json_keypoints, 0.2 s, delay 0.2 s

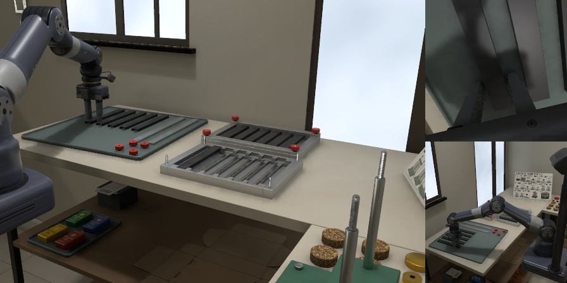R 653 244 20, -1 -1 -100, 8 -100 1, 35. Base. Camera -505 -889 445, 83 46 -31, 49 -87 1
{"arm": {"points": [653.7, 244.8, 140.5, 650.7, 271.7, 20.3, 655.0, 216.4, 20.6]}, "base": [0.0, 0.0, 0.000]}

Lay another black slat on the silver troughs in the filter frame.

{"arm": {"points": [653.4, 244.4, 138.8, 652.2, 254.0, 18.8, 653.8, 233.6, 18.8]}, "base": [0.0, -0.1, 0.000]}
